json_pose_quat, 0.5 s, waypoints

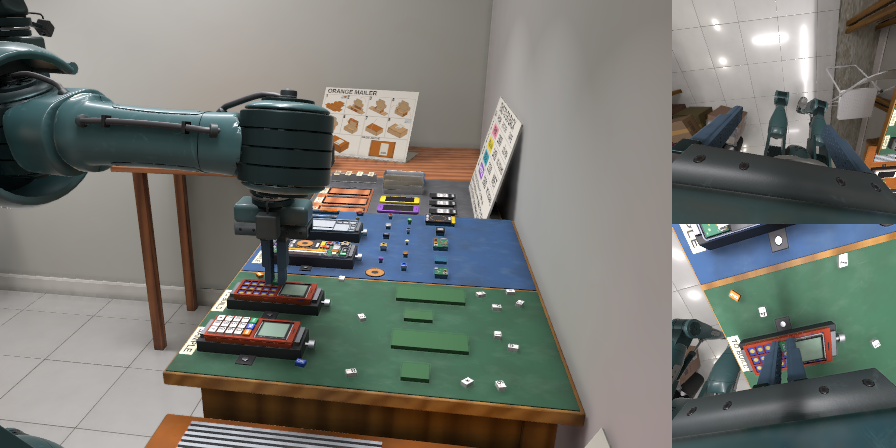R 332 -357 42, 0 0 -100, 33 -95 0, 9. L 313 162 269, 0 0 -100, 0 -100 0, 110. Base. Camera -349 -828 428, 83 44 -34, 47 -88 0
{"right": {"position": [0.332, -0.357, 0.042], "rotation": [0.002, -0.986, -0.165, 0.000], "gripper": 0.009}, "left": {"position": [0.313, 0.162, 0.269], "rotation": [0.001, 1.000, 0.001, 0.000], "gripper": 0.110}, "base": [0.000, 0.000, 0.000]}

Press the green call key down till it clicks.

{"right": {"position": [0.332, -0.358, 0.044], "rotation": [0.002, -0.985, -0.170, 0.000], "gripper": 0.014}}
